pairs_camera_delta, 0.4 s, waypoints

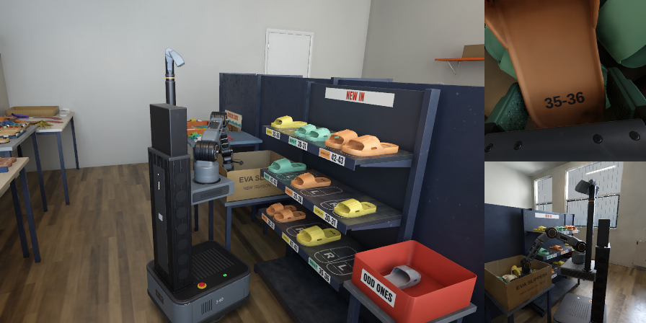R -83 108 2274, 17 96 23, -15 26 -95, 94. Base. Camera 1375, 3 -96 -27

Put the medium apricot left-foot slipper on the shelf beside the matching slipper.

position x=+42 y=-63 z=-17 rotation rx=+1.1 ry=+21.8 rz=+11.2
